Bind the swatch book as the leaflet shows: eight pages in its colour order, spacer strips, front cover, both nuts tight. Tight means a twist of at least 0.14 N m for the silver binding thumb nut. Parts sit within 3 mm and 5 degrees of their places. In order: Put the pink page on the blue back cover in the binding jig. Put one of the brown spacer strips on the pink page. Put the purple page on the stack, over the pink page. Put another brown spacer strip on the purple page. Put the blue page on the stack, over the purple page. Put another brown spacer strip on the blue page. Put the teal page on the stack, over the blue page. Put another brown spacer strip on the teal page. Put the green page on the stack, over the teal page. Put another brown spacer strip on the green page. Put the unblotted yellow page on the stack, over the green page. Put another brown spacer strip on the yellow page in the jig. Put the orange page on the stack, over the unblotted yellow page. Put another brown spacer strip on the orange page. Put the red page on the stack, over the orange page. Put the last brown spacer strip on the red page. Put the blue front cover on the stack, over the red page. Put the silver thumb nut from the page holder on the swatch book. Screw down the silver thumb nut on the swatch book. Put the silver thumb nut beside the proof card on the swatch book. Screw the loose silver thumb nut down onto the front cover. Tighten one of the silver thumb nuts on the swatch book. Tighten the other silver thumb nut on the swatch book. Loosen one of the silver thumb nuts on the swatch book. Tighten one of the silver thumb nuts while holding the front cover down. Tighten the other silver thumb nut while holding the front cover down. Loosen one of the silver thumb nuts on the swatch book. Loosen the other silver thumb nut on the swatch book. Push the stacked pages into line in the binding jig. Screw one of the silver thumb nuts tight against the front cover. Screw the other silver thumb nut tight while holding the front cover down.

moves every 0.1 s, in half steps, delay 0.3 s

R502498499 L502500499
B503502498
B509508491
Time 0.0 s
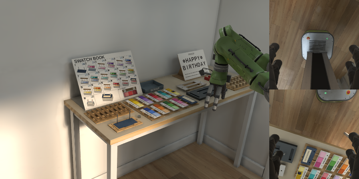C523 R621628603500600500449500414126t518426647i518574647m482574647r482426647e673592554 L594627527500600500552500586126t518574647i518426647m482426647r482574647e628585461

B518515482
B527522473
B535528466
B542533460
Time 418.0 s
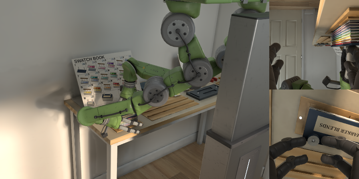C523 R494666568494600504442500418024t518480631i518520631m482519630r482481630e573608550 L497660531570540559437497578126t518572646i518428647m482429647r482571647e522600485

Ri500500499m500495500r500505500
Ri500500499m500495500r500505500
Rm500495500r500505500 Lt504497501
Rm500495500r500505500
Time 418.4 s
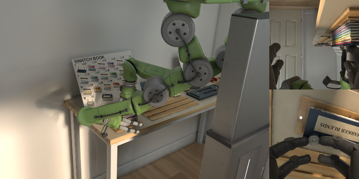C523 R494666568494600504442500418016t518483631i518515631m482513631r482487631e573608550 L498660531570540559437497578126t518572646i518428647m482429647r482571647e522600485

Rm500495500r500505500
Rt500505498i500496498m500497498r500503498
Rt500511495i500487493m500489492r500511492
Rt500515492i500479488m500482486r500518486
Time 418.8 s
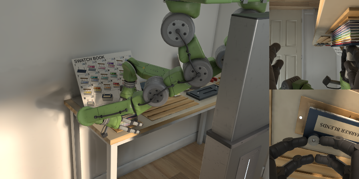C523 R494666568494600504442500418019t518482631i518516631m482508631r482492631e573608550 L497660531570540559437497578126t518572646i518428647m482429647r482571647e522600485

Rt500514491i500478486m500481485r500519485
Rt500515491i500477485m500480485r500520485 Lt504497502
hold
Ri500477486
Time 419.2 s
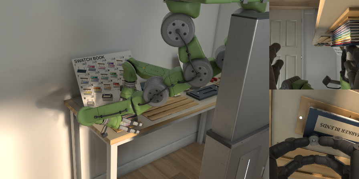C523 R494666568494600504442500418013t518485630i518515630m482506629r482494629e573608550 L497660531570540559437497578126t518572646i518428647m482429647r482571647e522600485

hold
hold
R504498502500514500500 Lt504497500
R504498502500530500500 Lt504498500
R504498505500534500500
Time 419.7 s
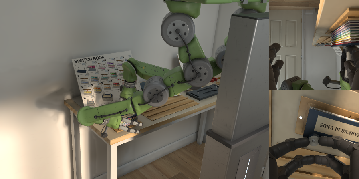C523 R494666568494600504442500418013t517486630i518514630m482506629r482494629e573608550 L497660531570540559437497577126t518571647i518428647m482429647r482571647e522600485

R505498503500534500500
R505498503501536498500 Lt504498500
R505498503501536498500
R505500503500534500500
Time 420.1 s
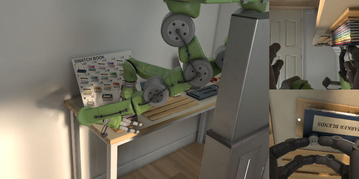C523 R494666568495600504429500429013t517485630i518514630m482506629r482494629e573608550 L497660531570540559437497577126t518572647i518428647m482429647r482571647e522600485

R506498501500534500500
R506498501500536500500
R506500501500536500500
R506500501500534500500
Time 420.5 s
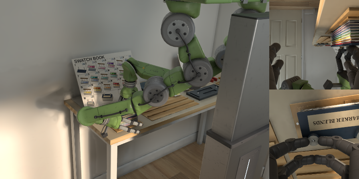C523 R495666569497600506413500450013t517485631i518514630m482506629r482494629e573608550 L497660531570540559437497578126t518572646i518428647m482429647r482571647e522600485

R506498501500534500500
R507498499500536500500
R507500499500536500500
R507500499500534500500
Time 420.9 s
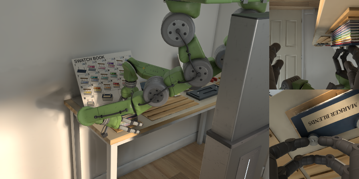C523 R496666570498600506403500475013t517485631i518514630m482506629r482494629e573608550 L498660531570540559437497578126t519572646i518428647m482429647r482571647e522600485

R507498499500534500500 Lt504497501
R505498498500536500500
R505500498500536500500
R506500497500534500500 L505504498
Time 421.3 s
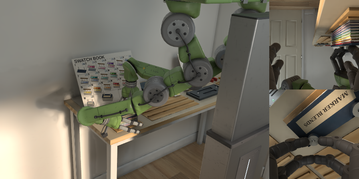C523 R498666570500600507400500501013t517485631i518514630m482506629r482494629e573609550 L497660531570540559437497578126t519572646i518428647m482429647r482571647e522600485

R506498497501532498500
R504498497501520498500t501516490i499477485
R501500498500508500500
Ri499477485 L505506498t503497502
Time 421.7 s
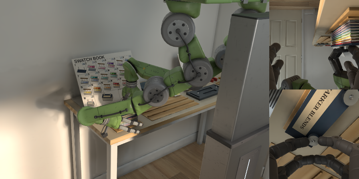C523 R499666570501600507404500527013t517485631i518514630m482506629r482494629e573609550 L498660531570540559437497578126t519572646i518428647m482429647r482571647e522600485

Ri499477485
Ri499477485
R500500500i499477485
Ri499477485
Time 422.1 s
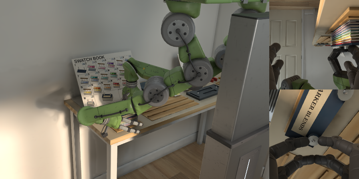C523 R499666570502600507407500536013t518485631i518514631m482506629r482494629e573609550 L498660531570541559437497577126t519572646i518428647m482429647r482571647e522600485

Ri499477485
Ri499477485 Lt503497500
Rt500512493i499483490m500485490r500515490
Rt500503499i500494498m500495498r500505498
Rt500499500i500500501m500501500r500499500
Rt500499500i500501500m500502500r500498500
Rt500498500i500502500m500503500r500497500
R503500499t500498499i500503499
Rt500494500i500507499m500508500r500492500
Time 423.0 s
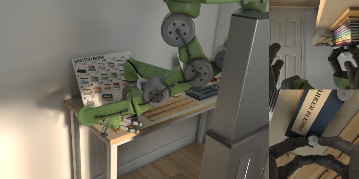C523 R499666570503600507407500536015t518483631i518514631m482507630r482493630e573609550 L498660531570540559437497577126t519572646i518428647m482429647r482571647e522600485

Rt500494500m500511501r500490501
Rt500498500i500503500r500491501
Ri500500501r500494501
Rt501502499
Rt501501500i500499500
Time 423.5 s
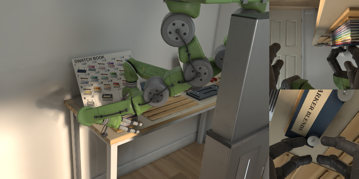C523 R499666570503600507407500536026t518478631i518520630m482514630r482486630e573609550 L497660531570540559437497578126t518572646i518428647m482429647r482571647e522600485

Rt500502500
hold
Rt500501500
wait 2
R500490500500488500500
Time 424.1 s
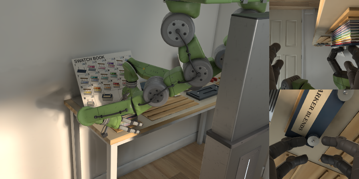C523 R499666570503600507407500536024t518480631i518520631m482519631r482481631e573609550 L497660531570540559437497578126t518572646i518428647m482429647r482571647e522600485

R499482502500472500500
R497486501500458500500
R493494501500446500500
R491500500500430500500
R489500499500418500500 Lt503496501
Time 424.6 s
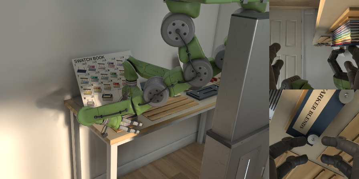C523 R499664570502600507404500527024t519480631i518520631m482519631r482481631e573609550 L497660531570540559437497578126t518572646i518428647m482429647r482571647e522600485

R490506497500414500500
R489510494500416500500
R493510492500426500500
R495506493500438500500
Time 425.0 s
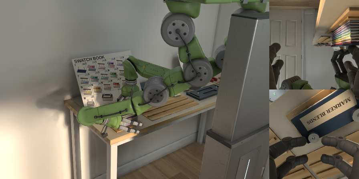C523 R497664570499600507403500477024t519480631i518520631m482519631r482481631e573608550 L497660531570540559437497578126t518572646i518428647m482429647r482571647e522600485

R498504495500452500500
R497500496499466502500
R499498497499484502500 Lt503496502
R502498501500496500500
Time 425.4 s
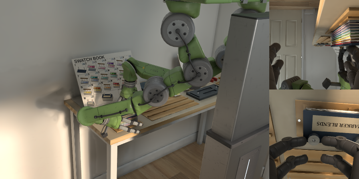C523 R494666568496600505430501428024t519480631i518520631m482519631r482481631e573608550 L497660531570540559437497578126t518572646i518428647m482429647r482571647e522600485

hold
hold
hold
R501498498t500503500i500497500m500497500r500503500
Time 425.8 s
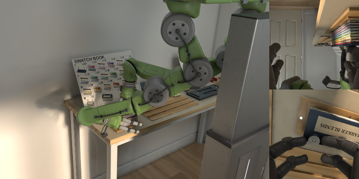C523 R494666568495600504443500418024t519480631i518520631m482519631r482481631e573608550 L497660531570540559437497577126t518572647i518428647m482429647r482571647e522600485

Rt500505500i500495500m500495500r500505500
Ri500495500r500505500 Lt504497501
Rt500499500i500495500m500495500r500505500
Ri500499500m500495500r500505500
R502500501m500495500r500505500 Lt504497500
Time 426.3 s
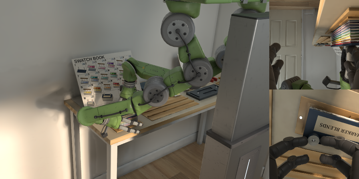C523 R494666568495600504442500418018t519483631i518517631m482516631r482484631e572608550 L497660531570540559437497577126t518572647i518428647m482429647r482571647e522600485

Ri500501500m500495500r500505500
Rm500495500r500505500
Rm500495500r500505500
Rt500502499i500499499m500499499r500501499
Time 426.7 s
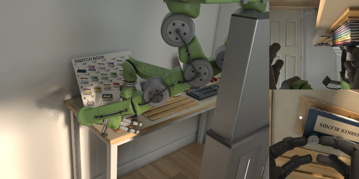C523 R494666568495600504442500418018t519482631i518516631m482511631r482489631e572608550 L497660531570540559437497577126t518572647i518428647m482429647r482571647e522600485

Rt500508497i500490495m500493495r500508495
Rt500513493i500481489m500485488r500515488
Rt500515491i500477485m500480485r500520485
hold
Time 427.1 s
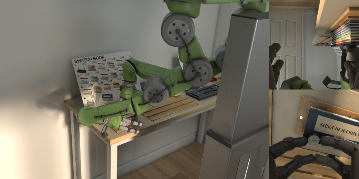C523 R494666568495600504442500418018t519483630i518517631m482507630r482493631e572608550 L497660531570540559437497578126t518572646i518428647m482429647r482571647e522600485

Rt500515491i500476485m500480486r500520486
hold
hold
Lt503497502
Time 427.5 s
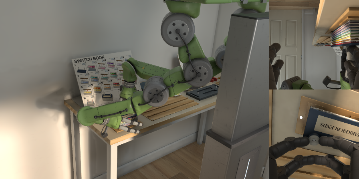C523 R494666568495600504442500418014t519485630i518515630m482505628r482495628e572608550 L497660531570540559437497578126t518572646i518428647m482429647r482571647e522600485

hold
hold
R504498500500512500500
R505498503500528500500
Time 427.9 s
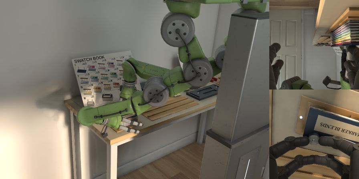C523 R494666568495600504442500418014t519485630i518515630m482505629r482495629e572608550 L497660531570540559437497578126t518572647i518428647m482429647r482571647e522600485

R505500503499536502500 Lt504497500
R505500503499538502500
R506500501500536500500
R506500501500536500500
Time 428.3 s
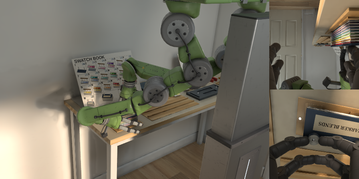C523 R494666568495600505432500427014t519485630i518515630m482505629r482495629e572608550 L497660531570540559437497577126t518571647i518428647m482429647r482571647e522600485

R506500501500538500500
R508500502500538500500
R506500501500538500500
R507500499500538500500
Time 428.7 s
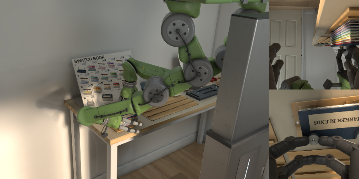C523 R495666569496600506415500448014t519485630i518515631m482505629r482495629e573608550 L497660531570540559437497577126t518572646i518428647m482429647r482571647e522600485

R507500499500536500500
R507500499500536500500
R507500499500538500500
R508500497500538500500
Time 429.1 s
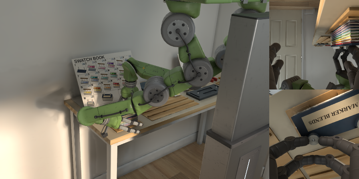C523 R496666570498600507404500474014t519485630i518515631m482505629r482495629e573608550 L498660531570540559437497577126t518572646i518428647m482429647r482571647e522600485

R506500497500538500500
R506500497500538500500
R506500497500536500500
R506500497500536500500
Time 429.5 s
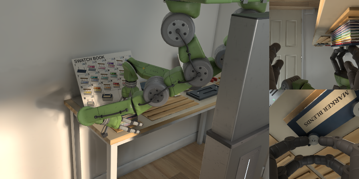C523 R498666570501600507400501501014t519485630i518515631m482505629r482495629e573609550 L498660531570540559437497577126t518572646i518428647m482429647r482571647e522600485

R505500496500538500500
R505500496502538501500t499516490i501477485 Lt503496502
R505498496502526501500
hold
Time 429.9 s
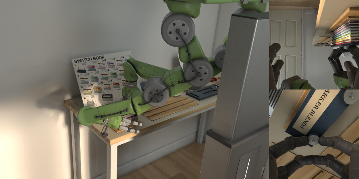C523 R499666570503600506404501528014t519485630i518515631m482505629r482495629e573609550 L498660531570540559437497577126t519572646i518428647m482429647r482571647e522600485

hold
R498500499499494502500
R497500501499486502500
R497500501500482500500
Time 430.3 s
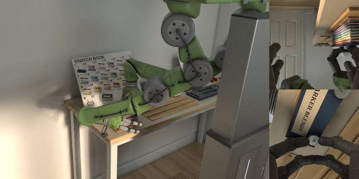C523 R500666569503600507409500543014t518485630i518515631m482505629r482495629e573609550 L497660531570540559437497577126t518572647i518428647m482429647r482571647e522600485

R497500501500484500500 Lt504496501
R498500499500484500500
R498500499502486501500
R498500499502492501500
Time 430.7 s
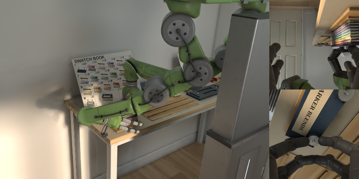C523 R499666570503600506406500534014t518485630i518515631m482505629r482495629e573609550 L498660531570540559437497577126t518572647i518428647m482429647r482571647e522600485

R500500500500496500500
Lt504497500
hold
hold
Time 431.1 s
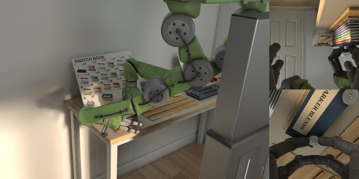C523 R499666570502600507404500526013t518485630i518515631m482505629r482495629e573609550 L498660531570540559437497577126t518572647i518428647m482429647r482571647e522600485

R501500498500508500500
R503500499500514500500
R503500499500518500500
R503500499502518501500
R503500499502518501500
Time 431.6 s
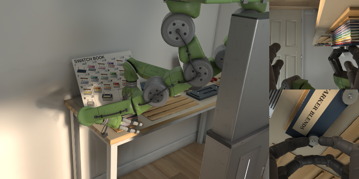C523 R499666570502600506404500528013t518485630i518515631m482505629r482495629e573609550 L498660531570540559437497578126t519572646i518428647m482429647r482571647e522600485

R503500499500516500500 Lt503496502
R501500498500510500500
hold
hold
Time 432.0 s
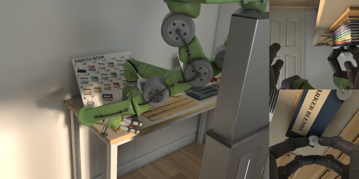C523 R500666570502600506408500540014t518485630i518515631m482505629r482495629e573609550 L498660531570540559437497578126t519572646i518428647m482429647r482571647e522600485

R500500500500500500500 Lt503496501
hold
hold
hold
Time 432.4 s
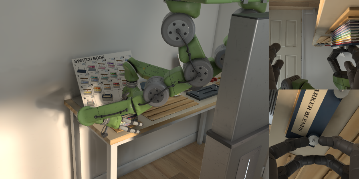C523 R500666569503600506410500543014t518485630i518515631m482505629r482495629e573609550 L498660531570541559437497577126t519572647i518428647m482429647r482571647e522600485

Rt501514491i500480488m500483488r500517488
Rt500506497i500491496m500492496r500508496
Rt500499500i500500501m500501500r500499500
Ri500501500m500502500r500498500
Rt500498500i500502500m500503500r500497500
R503500499t500498499i500502499m500503499r500497499
Rt500496500i500505500m500505500r500495500 Lt503496501
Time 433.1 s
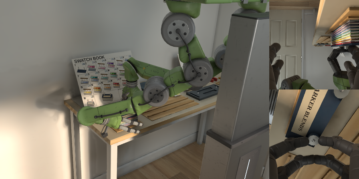C523 R500666570503600506410500543015t518484631i518515631m482506629r482494630e573609550 L498660531570540559437497577126t518572647i518428647m482429647r482571647e522600485

Rt500494501i500507500m500511501r500489501
Rt500497500i500505499r500490501
Rt500501500i500501500m500508501r500492501
Ri500498500m500503501
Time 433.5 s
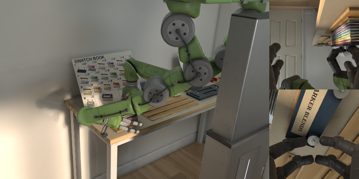C523 R500666569503600506410500543021t518481630i518518631m482509629r482491629e573609550 L497660531570540559437497578126t518572647i518428647m482429647r482571647e522600485

Rr500499500
Rt501501500
hold
hold
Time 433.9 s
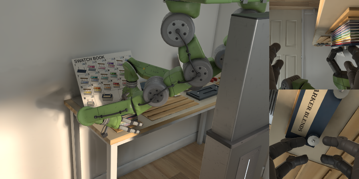C523 R500666569503600506410500543025t518480631i518521631m482519630r482480630e573609550 L497660531570540559437497578126t518572647i518428647m482429647r482571647e522600485

R500490500500490500500
R499482502500478500500
R497488501500462500500
R495496502500450500500
R491500500500436500500
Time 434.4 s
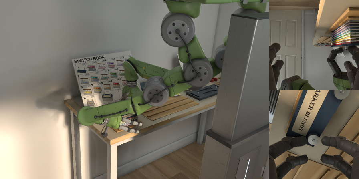C523 R499664570502600506408500538024t519480631i518520631m482519631r482480630e573609550 L497660531570540559437497578126t518572646i518428647m482429647r482571647e522600485

R491500500500424500500
R490502497500418500500
R490502497500420500500
R491504495500430500500 Lt504496502
